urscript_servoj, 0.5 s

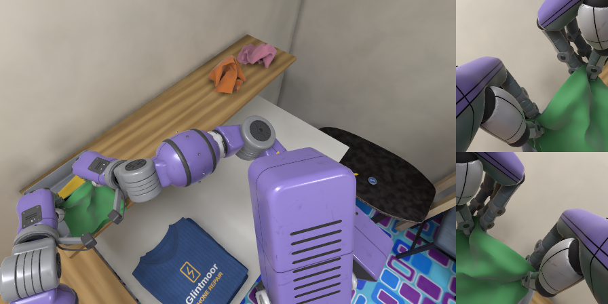R joints 134 11 -83 86 50 -71 64, 608 111 1274, 48 10 -87, 82 29 49, 0, tips 14 38 124, 22 48 125, 5 50 126, -12 47 122. L joints 101 47 -36 103 58 -76 21, 608 203 1272, 48 -10 -87, -82 30 -49, 0, tips 15 -37 124, 20 -50 125, 4 -47 125, -13 -47 122. Torso joints 451. Base. Camera 157 106 1826, 36 -42 -83, -76 -65 0
servoj([2.3362, 0.1845, -1.4485, 1.5044, 0.8647, -1.2366, 1.1161]) # right
rq_move(255) # right
set_thumb([0.014, 0.038, 0.124]) # right
set_index([0.022, 0.048, 0.125]) # right
set_middle([0.005, 0.050, 0.126]) # right
set_ring([-0.012, 0.047, 0.122]) # right
servoj([1.7541, 0.8165, -0.6206, 1.7896, 1.0056, -1.3266, 0.3585]) # left
rq_move(255) # left
set_thumb([0.015, -0.037, 0.124]) # left
set_index([0.020, -0.050, 0.125]) # left
set_middle([0.004, -0.047, 0.125]) # left
set_ring([-0.013, -0.047, 0.122]) # left
set_torso([0.451])
set_base([0.000, 0.000, 0.0000])

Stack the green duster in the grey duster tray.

servoj([2.2596, 0.1197, -1.4508, 1.2636, 0.8957, -1.1129, 0.9782]) # right
rq_move(254) # right
set_thumb([0.019, 0.068, 0.110]) # right
set_index([0.019, 0.030, 0.116]) # right
set_middle([0.005, 0.039, 0.121]) # right
set_ring([-0.012, 0.048, 0.122]) # right
servoj([1.7633, 0.7140, -0.6714, 1.5664, 0.9773, -1.2593, 0.2508]) # left
set_thumb([0.017, -0.059, 0.115]) # left
set_index([0.019, -0.033, 0.117]) # left
set_middle([0.005, -0.040, 0.121]) # left
set_ring([-0.013, -0.048, 0.122]) # left
